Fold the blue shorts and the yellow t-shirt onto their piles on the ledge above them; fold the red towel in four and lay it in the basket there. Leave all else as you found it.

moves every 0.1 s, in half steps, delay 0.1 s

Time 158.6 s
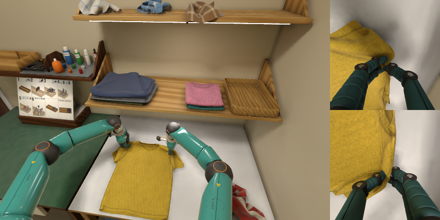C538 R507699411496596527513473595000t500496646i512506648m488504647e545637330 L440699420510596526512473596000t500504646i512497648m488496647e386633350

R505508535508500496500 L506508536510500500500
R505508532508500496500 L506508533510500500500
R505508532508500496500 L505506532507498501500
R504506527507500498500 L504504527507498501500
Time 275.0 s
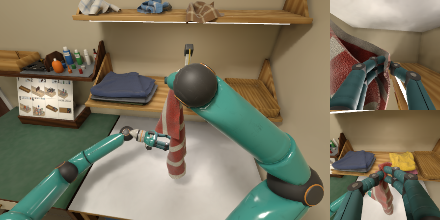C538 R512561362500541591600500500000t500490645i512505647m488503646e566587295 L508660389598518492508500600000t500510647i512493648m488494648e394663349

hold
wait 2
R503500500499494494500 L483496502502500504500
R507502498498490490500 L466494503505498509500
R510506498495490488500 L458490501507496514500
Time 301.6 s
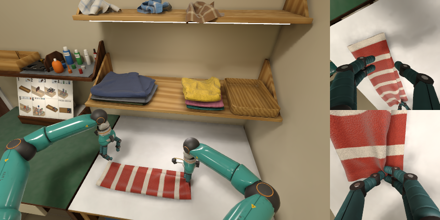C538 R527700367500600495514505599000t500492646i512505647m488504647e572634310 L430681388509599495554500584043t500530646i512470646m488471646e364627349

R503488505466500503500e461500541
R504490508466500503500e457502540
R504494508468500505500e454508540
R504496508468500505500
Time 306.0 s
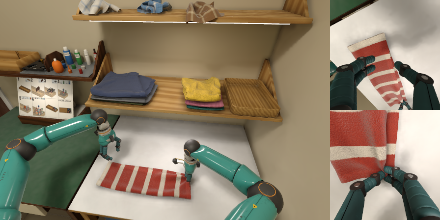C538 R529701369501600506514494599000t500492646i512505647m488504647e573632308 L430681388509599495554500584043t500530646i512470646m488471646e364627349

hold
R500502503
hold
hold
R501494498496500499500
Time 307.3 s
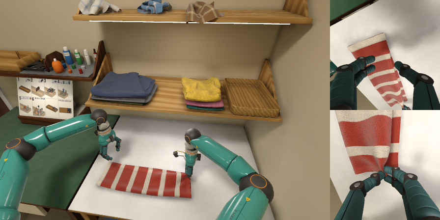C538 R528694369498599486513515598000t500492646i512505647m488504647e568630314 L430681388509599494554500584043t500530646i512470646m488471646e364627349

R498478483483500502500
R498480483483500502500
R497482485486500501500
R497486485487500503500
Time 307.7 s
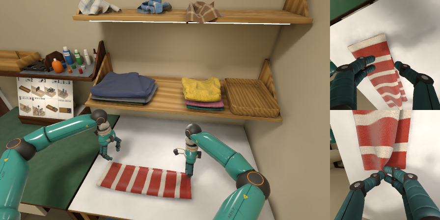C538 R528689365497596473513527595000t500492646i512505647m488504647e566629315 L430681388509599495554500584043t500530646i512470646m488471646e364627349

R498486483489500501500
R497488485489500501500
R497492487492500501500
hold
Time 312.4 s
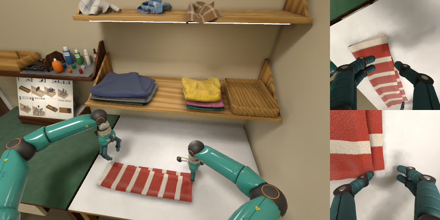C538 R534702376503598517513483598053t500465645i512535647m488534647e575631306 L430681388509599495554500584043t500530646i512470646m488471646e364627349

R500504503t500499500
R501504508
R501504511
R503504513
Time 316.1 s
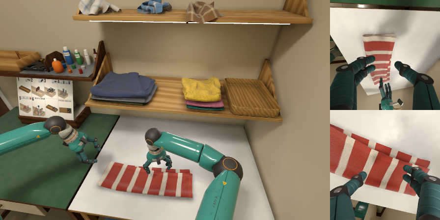C538 R489686369505600504596494527082t500450646i512548647m488549647e550627328 L414666374537592514515480597043t500530646i512470646m488471646e332620325

R455510489497528503500 L495496491502492494500
R461512491499528504500 L493496489501492496500
R467512493499526504500 L495494491501494496500
R471514494497524503500 L495494491501496496500
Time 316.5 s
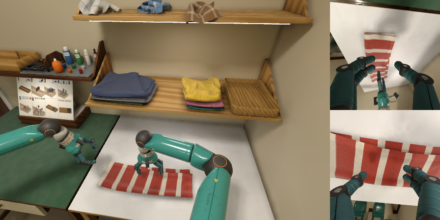C538 R479688367503600501600497505082t500450646i512548647m488549647e543629331 L413665372541590517509478597043t500530646i512470646m488471646e329619321

R475516495499522502500 L495496491501496496500
R480528496499516502500 L494498492501494496500
R486538499499510502500 L494496492501494496500
R493528499500506500500
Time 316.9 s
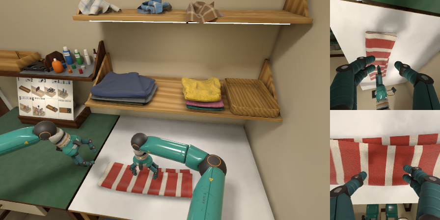C538 R474692366502600500599498489082t500450646i512548647m488549647e540632333 L412664370543588519504477597043t500530646i512470646m488471646e326617317

L498500499
hold
R500500500
hold
R500506500
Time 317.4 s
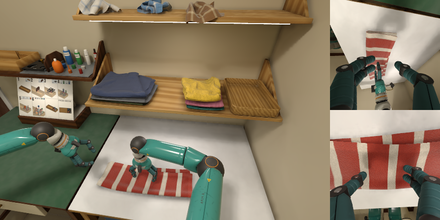C538 R472696365502600500599498487082t500450646i512548647m488549647e539634333 L412663369543588520503477597043t500530646i512470646m488471646e326617316

R502512501
R503518503
R503520503
R503520503
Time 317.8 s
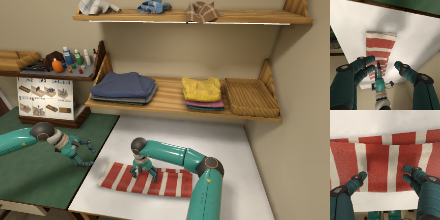C538 R473699366502600500599498487082t500450646i512548647m488549647e539635333 L412663369543588520503477597043t500530646i512470646m488471646e326617316

R502518504e503502500
R502516504
R502512501
R502508501 L500498500501500498500
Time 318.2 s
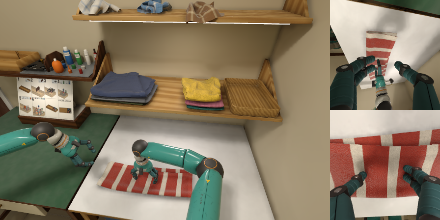C538 R473702367502600500599498487082t500450646i512548647m488549647e539637333 L412664369543588520503477597043t500530646i512470646m488471646e326617316

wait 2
R502506501t500506500i500497500m500496500
R502508501i500496500m500495500
Ri500495500 L500500500
Ri500495500m500495500
Ri500495500m500495500
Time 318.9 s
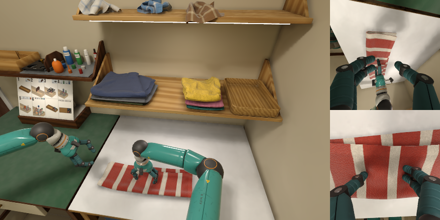C538 R473703367501600500599499487077t500453646i512546647m488546647e539637333 L412663369544587520502476597043t500530646i512470646m488471646e325617315

Ri500495500m500495500
Rt500504500i500495500m500495500
Ri500495500m500495500
Rt500504500i500495500m500495500
Rt500505500i500495500m500495500
Ri500495500m500495500
Rt500505500i500495500m500495500
R501508498498500499500t500505500i500495500m500495500
Rt500505500i500495500m500495500
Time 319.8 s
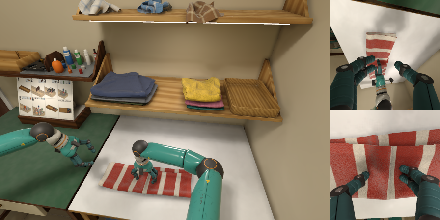C538 R473703367501600500599499487067t500456645i512539646m488540646e539637333 L412663369544587520502476597043t500530646i512470646m488471646e325617315

Rt500505500i500495500m500495500
Rt500505500i500495500m500495500
Rt500505500i500495500m500495500
Rt500505500i500495500m500495500
R501506498498500499500t500499500i500495500
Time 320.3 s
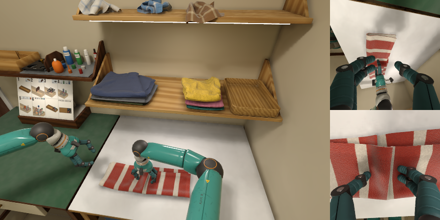C538 R473703367502600500599498487059t500460645i512535646m488536646e539637333 L412663369544587520502476597043t500530646i512470646m488471646e325617315

Rt500499500i500495500m500495500
R498508499500500497500i500495500
Ri500495500m500495500
Ri500495500
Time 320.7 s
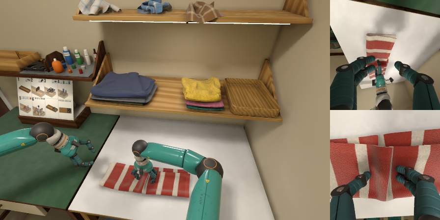C538 R474703367503600500599497487055t500460645i512531646m488532646e538637334 L412663369544588520502476597043t500530646i512470646m488471646e325617315

R500508500498500499500i500495500m500495500
Ri500495500
R498508499498500496500i500495500m500496500
Ri500495500m500496500
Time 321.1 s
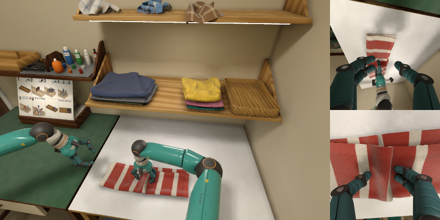C538 R474703367503600500599497487051t500460645i512527647m488528646e538637334 L412663369544587520502476597043t500530646i512470646m488471646e325617315

R498508499498500496500i500495500m500496500
R501508498498500496500i500495500m500496500
R501508498498500496500i500495500m500496500
Ri500495500m500496501
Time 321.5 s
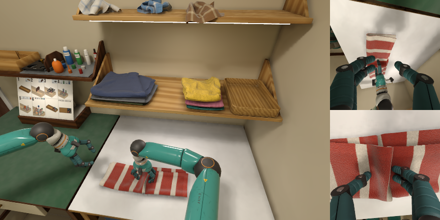C538 R473703367505600499599495487046t500460645i512523647m488524646e537636334 L412663369544587520502476597043t500530646i512470646m488471646e325617315

Ri500495500m500496501
Ri500494500m500495500
Ri500494500m500494500
Ri500494500m500494500
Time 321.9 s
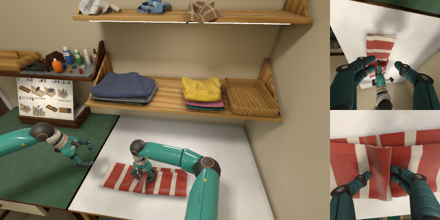C538 R473703367506600499599494487042t500460645i512518647m488520647e536636334 L412663369544587520502476597043t500530646i512470646m488471646e325617315

Ri500494500m500494500
Ri500493499m500494499
Ri500493499m500494499
Ri500494500m500494500
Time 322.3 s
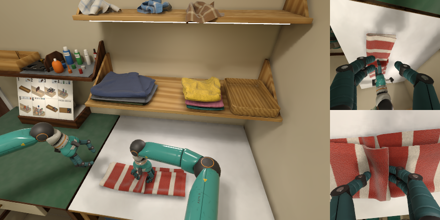C538 R473703367506600499599494487036t500460645i512512647m488514647e536636334 L412663369544587520502476597043t500530646i512470646m488471646e325617315

Ri500494500m500495500
Ri500494500m500495500
Ri500493499m500494499
Rm500495500
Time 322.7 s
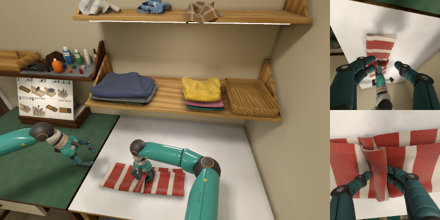C538 R473703367506600499599494487030t500460645i512506647m488508647e536636334 L412663369544587520502476597043t500530646i512470646m488471646e325617315

Ri500495499m500495500
Rm500495500
Rt500511499i500492496m500493496
Rt500523496i500485492m500486492
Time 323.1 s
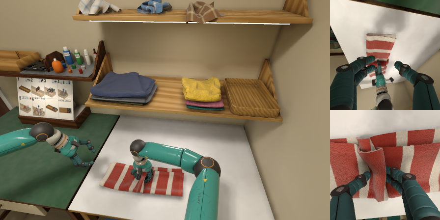C538 R473703367506600499599494487026t500460645i512502647m488503647e536636334 L412663369544587520502476597043t500530646i512470646m488471646e325617315

Rt500532491i500480488m500481488
Rt500527492i500483490m500483491
Rt500524492m500484492
Rt500524492m500484492
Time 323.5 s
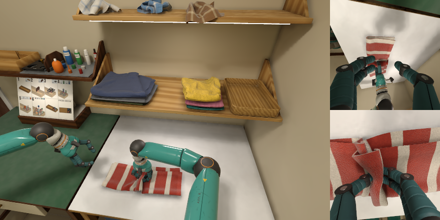C538 R473703367506600499599494487008t500471644i512495643m488496643e536636334 L412663369544587520502476597043t500530646i512470646m488471646e325617315

Rm500484491
R501506498500500500500t500525492
R501506498501500506500
R503506500501500508500
Rt500525491
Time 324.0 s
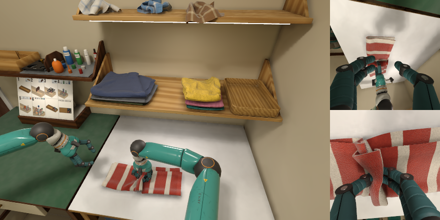C538 R473703367504600500599496487007t500471644i512495643m488495644e537637334 L412663369544587520502476597043t500530646i512470646m488471646e325617315

hold
R500504500
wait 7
R500506500500500497500
hold
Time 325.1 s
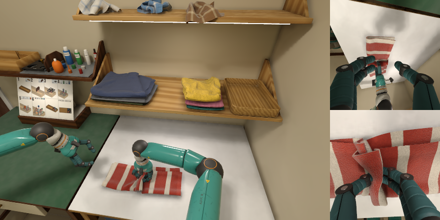C538 R473703367502600500599498487007t500471644i512495643m488495644e539637333 L412663369544587520502476597043t500530646i512470646m488471646e325617315

hold
hold
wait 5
R501492498
R501476498
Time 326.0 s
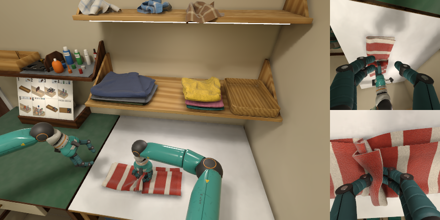C538 R473703367503600500599497487007t500471644i512495643m488495644e538637334 L412663369544587520502476597043t500530646i512470646m488471646e325617315

R500466500500500503500
R500460500
R500454500500500503500
R500448500500500503500
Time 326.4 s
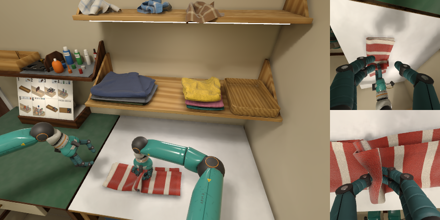C538 R474696367501600500599499487007t500471644i512495643m488495644e539634333 L412663369544587520502476597043t500530646i512470646m488471646e325617315

R501446498
R502444501
R502442501
R501440498
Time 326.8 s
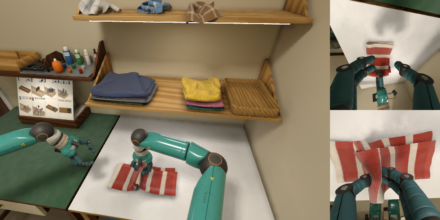C538 R474684366500600500599500487007t500471644i512495643m488495644e540628333 L412663369544587520502476597043t500530646i512470646m488471646e325617315

R503440497
R504440498
R506438499
R505440497
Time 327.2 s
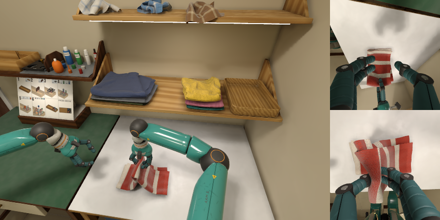C538 R474671366500600500599500487007t500471644i512495643m488495644e540621332 L412663369544587520502476597043t500530646i512470646m488471646e325617315

R505442497
R505444497
R505446497
R504450498
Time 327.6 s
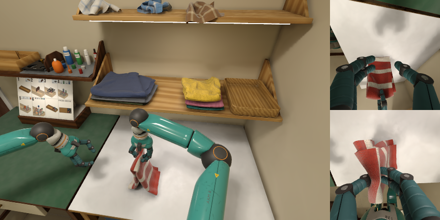C538 R476658365500600500599500487007t500471644i512495643m488495644e540615331 L412663369544587520502476597043t500530646i512470646m488471646e325617315

R505454497e499470492
R505458497e500458487
R505462497e500462487
R504468498e496472492
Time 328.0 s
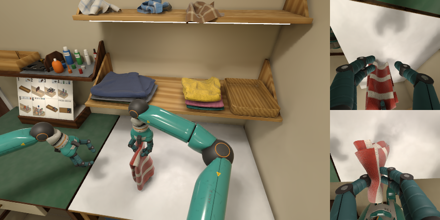C538 R477648365500600500599500487007t500471644i512495643m488495644e540608329 L412663369544587520502476597043t500530646i512470646m488471646e325617315

R503482500
hold
hold
R500500500
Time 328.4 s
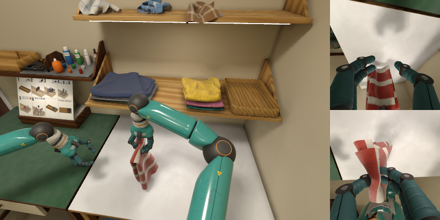C538 R477643364500600500599500487007t500471644i512495643m488495644e539604328 L412663369544587520502476597043t500530646i512470646m488471646e325617315

hold
hold
hold
hold
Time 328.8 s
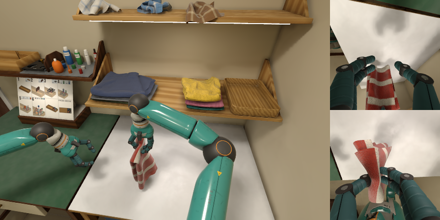C538 R477643364500600500599500487007t500471644i512495643m488495644e539604328 L412663369544587520502476597043t500530646i512470646m488471646e325617315

hold
hold
hold
hold
